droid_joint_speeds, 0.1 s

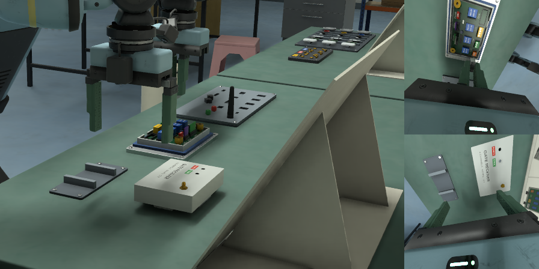R joints 133 39 -96 78 -83 92 -54, 610 -268 114, 1 0 -100, 100 5 1, 109. L joints 136 20 -101 94 -77 84 -16, 518 59 97, 0 0 -100, -100 -6 0, 10. Torso joints 327. Base. Camera 1104 -1095 412, -39 87 -30, 90 43 5

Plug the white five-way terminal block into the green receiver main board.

[0.07, 0.00, 0.02, 0.00, 0.02, 0.05, 0.00, 0.01, 0.12, -0.64, -0.12, -0.48, 0.22, -0.15, 0.11, 1.00, -0.030, 0.000, 0.000, 0.00]
